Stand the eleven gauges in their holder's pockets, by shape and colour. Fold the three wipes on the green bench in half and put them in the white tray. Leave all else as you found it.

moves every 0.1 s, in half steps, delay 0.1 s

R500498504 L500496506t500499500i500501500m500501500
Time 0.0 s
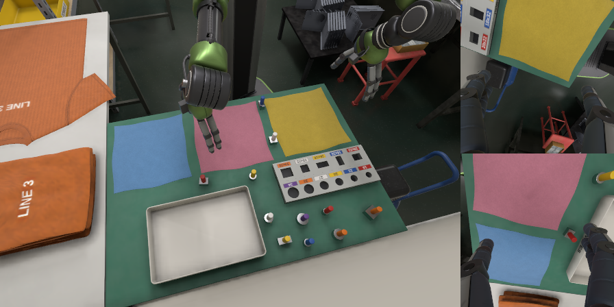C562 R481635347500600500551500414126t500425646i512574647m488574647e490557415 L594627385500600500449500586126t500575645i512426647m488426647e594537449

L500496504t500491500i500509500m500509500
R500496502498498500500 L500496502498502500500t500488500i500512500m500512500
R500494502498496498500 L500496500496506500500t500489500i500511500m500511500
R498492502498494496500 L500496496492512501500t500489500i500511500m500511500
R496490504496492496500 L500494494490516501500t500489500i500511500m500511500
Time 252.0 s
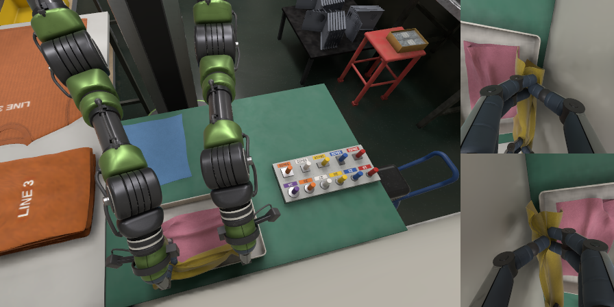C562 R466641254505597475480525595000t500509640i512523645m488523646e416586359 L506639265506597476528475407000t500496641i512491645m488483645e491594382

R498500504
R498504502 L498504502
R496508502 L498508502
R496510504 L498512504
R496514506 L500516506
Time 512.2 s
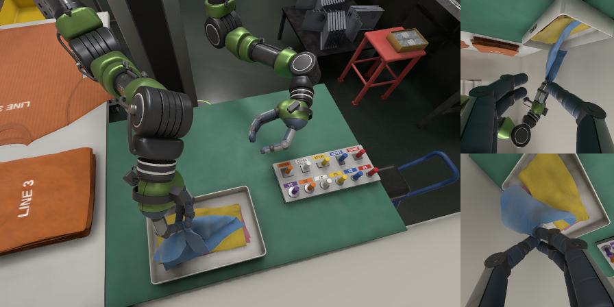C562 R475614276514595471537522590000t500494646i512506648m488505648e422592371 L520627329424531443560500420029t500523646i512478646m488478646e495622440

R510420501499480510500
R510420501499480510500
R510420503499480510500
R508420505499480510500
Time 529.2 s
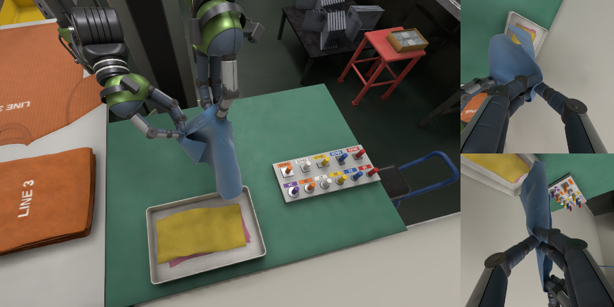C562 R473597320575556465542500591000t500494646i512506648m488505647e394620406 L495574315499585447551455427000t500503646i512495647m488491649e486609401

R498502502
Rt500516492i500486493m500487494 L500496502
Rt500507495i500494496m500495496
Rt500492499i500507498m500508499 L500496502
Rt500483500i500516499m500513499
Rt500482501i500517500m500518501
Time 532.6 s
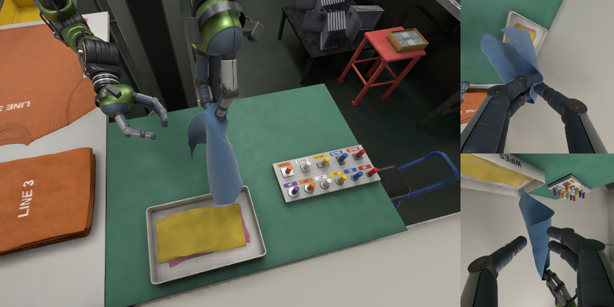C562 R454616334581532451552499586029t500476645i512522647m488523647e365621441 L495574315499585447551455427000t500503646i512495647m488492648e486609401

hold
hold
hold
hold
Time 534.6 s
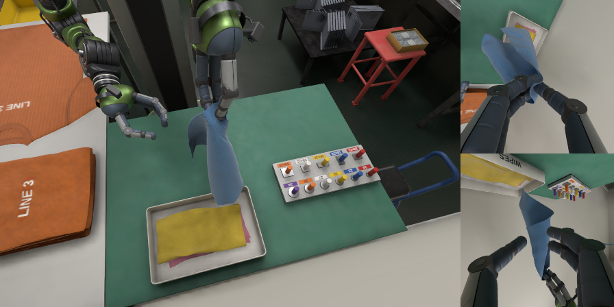C562 R454616334581532451552499586029t500476645i512522647m488523647e365621441 L495574315499585447551455427000t500503646i512495647m488492648e486609401

hold
hold
hold
hold
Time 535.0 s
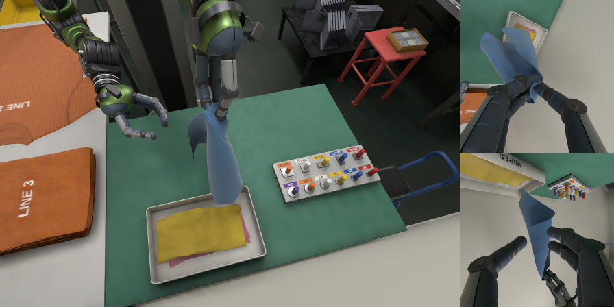C562 R454616334581532451552499586029t500476645i512522647m488523647e365621441 L495574315499585447551455427000t500503646i512495647m488492648e486609401

hold
hold
hold
hold
hold
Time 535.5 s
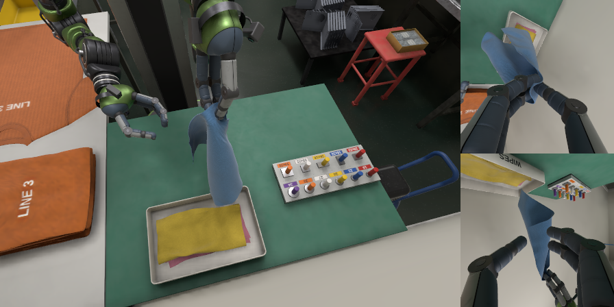C562 R454616334581532451552499586029t500476645i512522647m488523647e365621441 L495574315499585447551455427000t500503646i512495647m488492648e486609401

hold
hold
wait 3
R500498500498498500500
R498498496498494500500 L500498502500502500500
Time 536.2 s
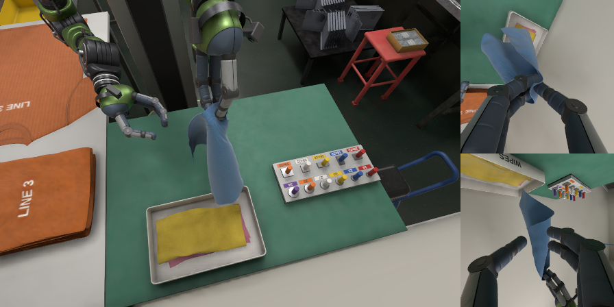C562 R454616334581532451552499586029t500476645i512522647m488523647e365621441 L495574315499585447551455427000t500503646i512495647m488492648e486609401

R499500492500488502500 L498498504500504500500
R497500486500482502500 L498498504500506500500
R496498480500476502500 L498498506500510500500
R496496474500470500500 L498498506500512500500
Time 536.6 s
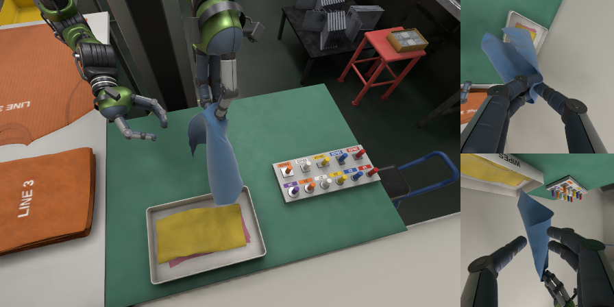C562 R454616333584532457546500589029t500476645i512522647m488523647e367621440 L495574315498585447550455426000t500503646i512495647m488492648e486609401

R496496470500464500500 L496498506502514500500
R497494468500462500500 L496498506502514500500
R499494466498458500500 L495498508502514500500
R501492464498458500500 L495498508502516498500
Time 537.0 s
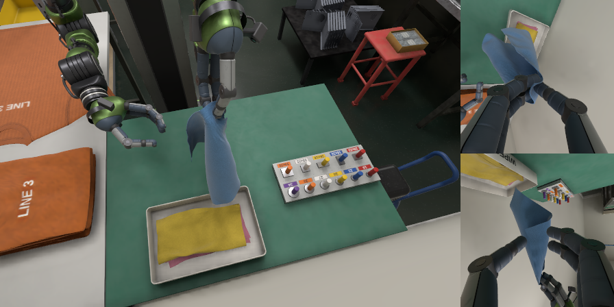C562 R454616328591533473528499596029t500476645i512522647m488523647e374623434 L494574315494585448544456422000t500503646i512495647m488492648e488609401

R503494464498456500500 L495498508502516498500
R507492466498456502500 L495498508502516500500
R509494467498456502500 L495498508502516500500
R510492469498456502500 L495498508502516500500
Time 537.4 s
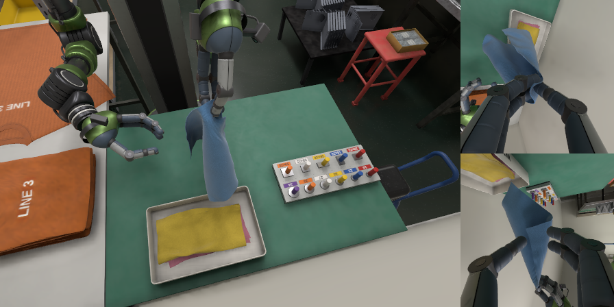C562 R455616323594533495505500600029t500476645i512522647m488523647e379623420 L494574316490586450537456418000t500503646i512495647m488492648e489609401

R512494469498458500500 L493498508502516500500
R514494469500458500500 L493498508502516500500
R518494469500458502500 L495498508502516500500
R520494472500458502500 L495498508502516500500
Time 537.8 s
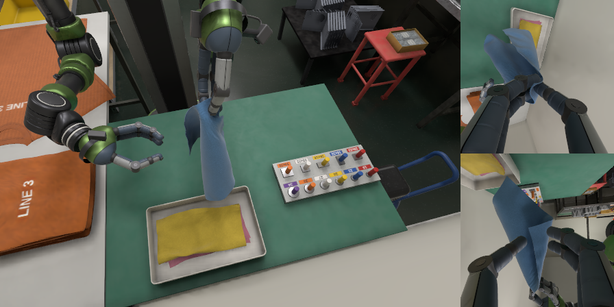C562 R457615318593533517482500598029t500476645i512522647m488523647e383621405 L493574317486586452530457415000t500503646i512495647m488492648e491608400

R522494472500458502500 L496498506502516500500
R524496476500458502500 L496498506502514500500
R524494478498460500500 L496498506502514500500
R524494480498462500500 L495498508500514500500
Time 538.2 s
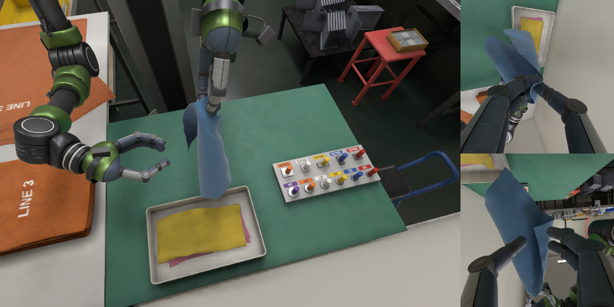C562 R460615314587534535463500593029t500476645i512522647m488523647e385617393 L492574318482587454524458412000t500503646i512495647m488492648e492608400

R521496484500466502500 L495498508500512500500
R519496485500472502500 L496498506500510500500
R515494491500480502500 L498498504502508500500
R508494495500486502500 L498498504
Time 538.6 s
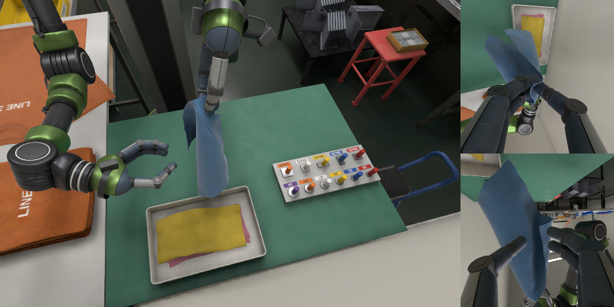C562 R464615311578534552444500583029t500476645i512522647m488523647e390610379 L491574318479587456517459411000t500503646i512495647m488492648e493608400

L498498504500504500500
R502496502500496500500
hold
hold
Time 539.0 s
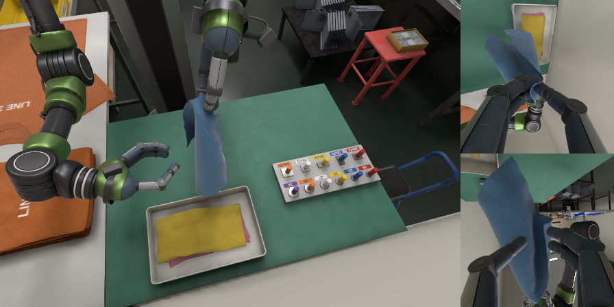C562 R465614311575535556440500580029t500476645i512522647m488523647e390608376 L491573318478587456515459410000t500503646i512495647m488492648e493608400

hold
hold
hold
hold
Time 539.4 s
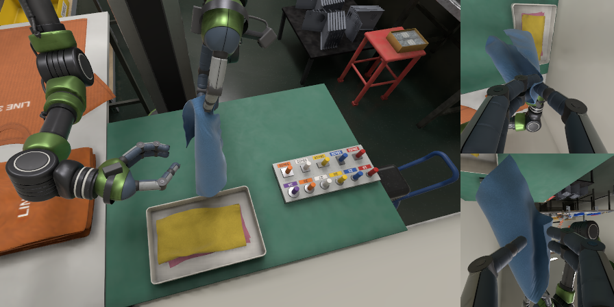C562 R465614311575535556440500580029t500476645i512522647m488523647e390608376 L491573318478587456515459410000t500503646i512495647m488492648e493608400

hold
hold
hold
hold
hold
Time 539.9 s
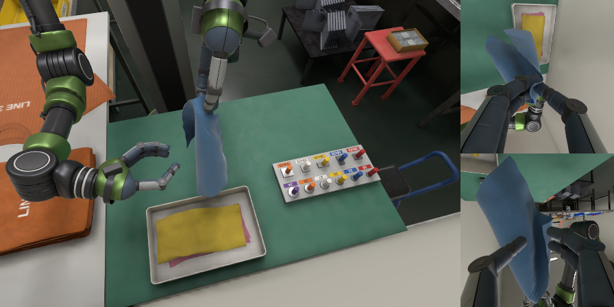C562 R465614311575535556440500580029t500476645i512522647m488523647e390608376 L491573318478587456515459410000t500503646i512495647m488492648e493608400

hold
hold
hold
hold
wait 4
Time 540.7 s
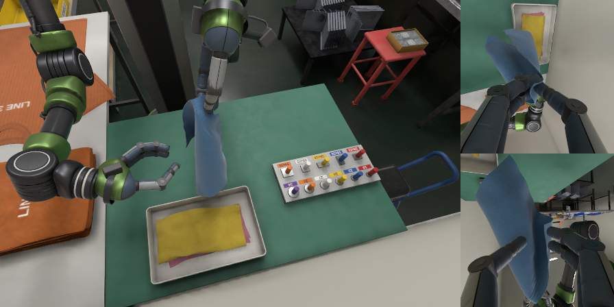C562 R465614311575535556440500580029t500476645i512522647m488523647e390608376 L491573318478587456515459410000t500503646i512495647m488492648e493608400

hold
hold
hold
hold
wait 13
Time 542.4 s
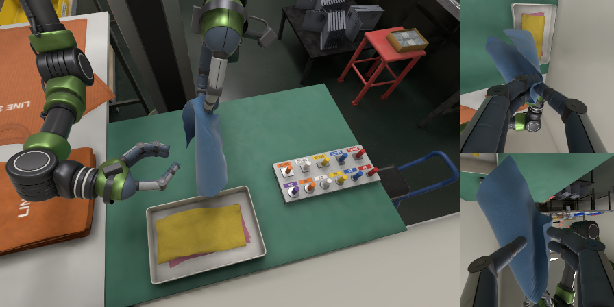C562 R465614311575535556440500580029t500476645i512522647m488523647e390608376 L491573318478587456515459410000t500503646i512495647m488492648e493608400

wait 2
R505502508
R511506515500500498500
R520510526
R527510534502498496500
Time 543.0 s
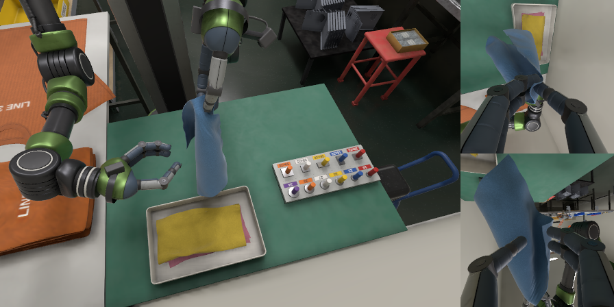C562 R466615312575534556440500580029t500476645i512522647m488523647e391609377 L491573318478587456515459410000t500503646i512495647m488492648e493608400

R529508542502498496500
R530508547502498494500
R528504550502500494500
R526502550
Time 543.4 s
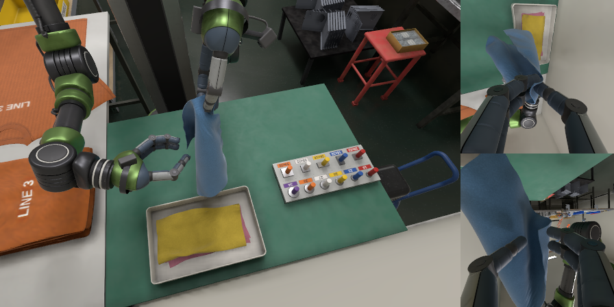C562 R471616319576532557440501580029t500476645i512522647m488523647e392612383 L491573318478587456515459410000t500503646i512495647m488492648e493608400

R523502544502500496500
R517500535
R510500523
R505498514
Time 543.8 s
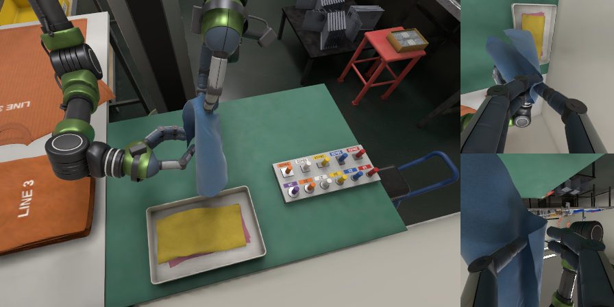C562 R474617324576530557440501580029t500476645i512522647m488523647e392614386 L491573318478587456515459410000t500503646i512495647m488492648e493608400

L500498502
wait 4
Rt500501500i500499500m500499500
Rt500505500i500495500m500495500
hold
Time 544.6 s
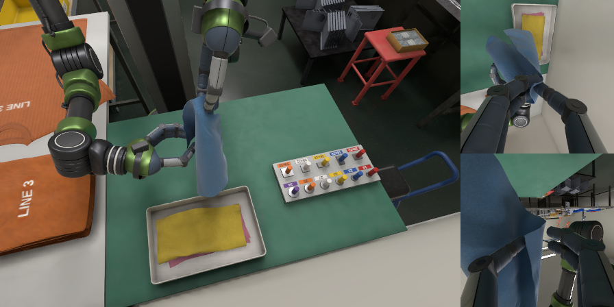C562 R474617325576530557440501580028t500477645i512522647m488522647e392614388 L491573318478587456515459410000t500503646i512495647m488492648e494608400

Rt500505500i500495500m500495500
Rt500505500i500495500m500495500
Rt500505500i500495500m500495500
Rt500505500i500495500m500495500
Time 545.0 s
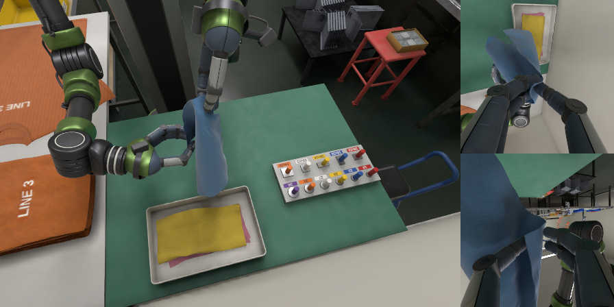C562 R474617325576530557440501580016t500483645i512515647m488516647e392614388 L491573318478587456515459410000t500503646i512495647m488492648e494608400

Rt500505500i500495500m500495500
Rt500505500i500495500m500495500
Rt500505500i500495500m500495500
Rt500505500i500494500m500495500
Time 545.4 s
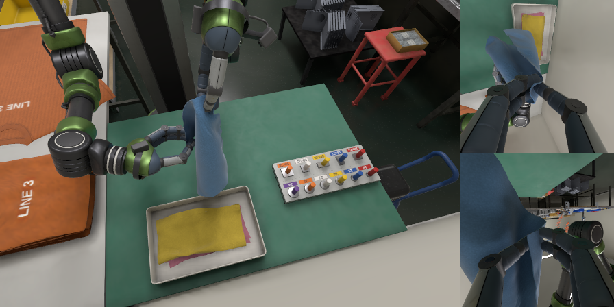C562 R474617325576530557440501580004t500489645i512510647m488510647e392614388 L491573318478587456515459410000t500503646i512495647m488492648e494608400

Rt500505500i500494500m500495500
Rt500505500i500494500m500494500
Rt500505500i500494500m500494500
Ri500497499m500496499
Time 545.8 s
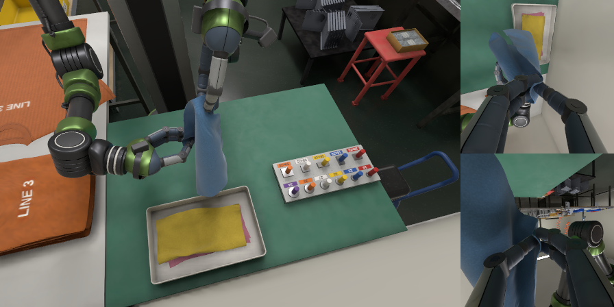C562 R474617325576530557440501580000t500493646i512505648m488506648e392614388 L491573318478587456515459410000t500503646i512495647m488492648e494608400

Rt500509496i500492496m500493497
Rt500515492i500487493m500488494
Rt500518490i500483492m500485493
hold
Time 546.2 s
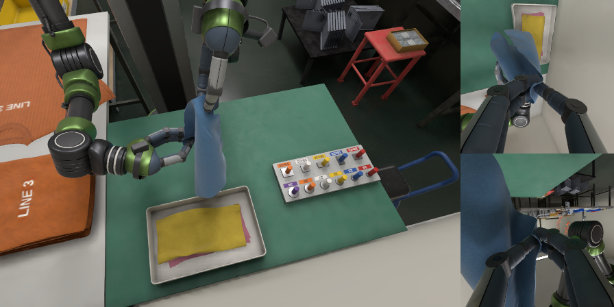C562 R474617325576530557440501580000t500494646i512505648m488505647e392614388 L491573318478587456515459410000t500503646i512495647m488492648e494608400

Ri500484493
hold
hold
hold
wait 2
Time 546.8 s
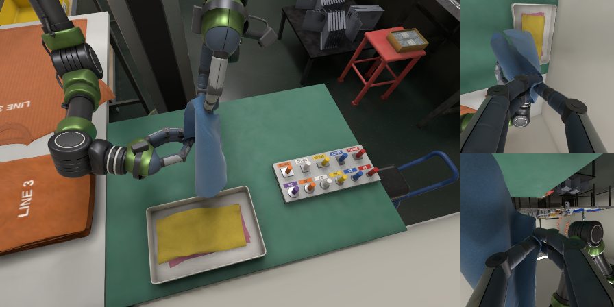C562 R474617325576530557440501580000t500495646i512504648m488504647e392614388 L491573318478587456515459410000t500503646i512495647m488492648e494608400

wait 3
R498498500 L500498502
R496496498498502504500 L502498500
R491492493495504508500 L504496498502498498500
R487486491493508511500 L506496496
R483482487493510515500 L508494495504496496500
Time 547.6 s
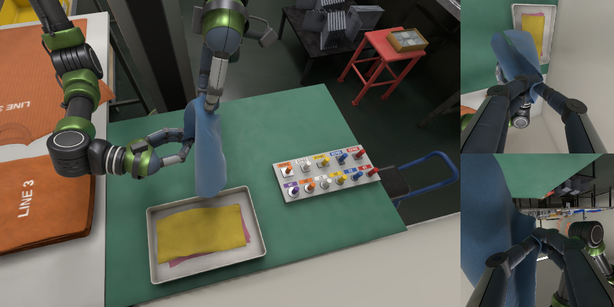C562 R474616325576532557440500580000t500495646i512504648m488504647e391614387 L491573318478587457515459410000t500503646i512495647m488492648e494607399

R479478484490512519500 L511494493504496496500
R475474480488512523500 L513492491506494496500
R472470478484514525500 L513494491506494496500
R470468474484516527500 L515496489508492497500
